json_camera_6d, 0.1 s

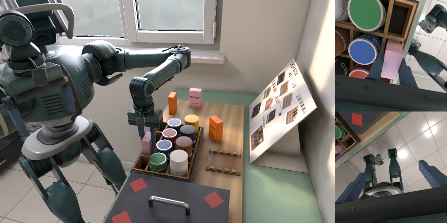R -283 16 559, 5 85 53, -60 45 -66, 110. L -70 101 846, 6 85 52, -96 -9 27, 30. Base. Camera 638, -5 -85 -53
{"right": {"position": [-0.283, 0.016, 0.559], "rotation": [0.799, 0.283, -0.530, -0.599, 0.453, -0.660], "gripper": 0.110}, "left": {"position": [-0.070, 0.101, 0.846], "rotation": [-0.275, 0.516, -0.811, -0.960, -0.095, 0.265], "gripper": 0.030}, "base": [0.000, 0.000, 0.000]}

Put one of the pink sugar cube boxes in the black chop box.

{"right": {"position": [-0.283, 0.016, 0.559], "rotation": [0.799, 0.283, -0.530, -0.599, 0.453, -0.660], "gripper": 0.110}, "left": {"position": [-0.070, 0.101, 0.846], "rotation": [-0.275, 0.515, -0.812, -0.960, -0.094, 0.265], "gripper": 0.045}, "base": [0.000, 0.000, 0.000]}
